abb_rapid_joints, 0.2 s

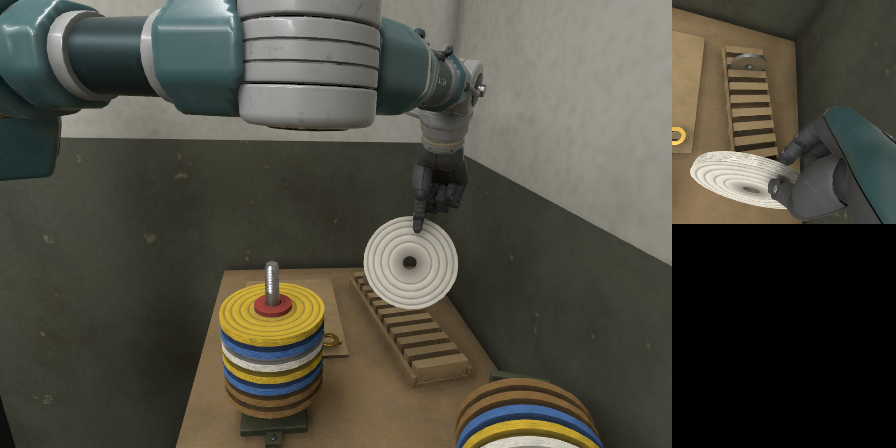R joints 94 54 -98 86 98 -65 -6, 580 -234 285, -26 -12 -96, 76 58 -28, 0, tips 15 37 124, 17 58 125, 6 45 63, -10 42 56, -22 42 51. Torso joints 777. Base. Camera 134 -718 527, 48 80 -36, 86 -50 4
MoveAbsJ [93.9,54.2,-98.2,86.2,97.7,-65.0,-5.6], vmax, fine, tool0;
g_MoveTo 0.0;
Set_thumb [14.7,37.4,123.6];
Set_index [17.3,58.0,124.9];
Set_middle [6.4,44.7,62.6];
Set_ring [-10.2,42.4,56.2];
Set_little [-21.8,41.6,51.4];
Set_torso [777.4];
Set_base [0.0,0.0,0.0];

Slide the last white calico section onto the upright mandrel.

MoveAbsJ [97.9,52.9,-99.4,85.6,99.5,-75.4,18.9], vmax, fine, tool0;
Set_thumb [20.5,60.2,114.2];
Set_index [20.0,35.5,114.5];
Set_middle [6.4,44.8,63.2];
Set_ring [-10.6,42.0,56.7];
Set_little [-21.1,40.8,52.1];
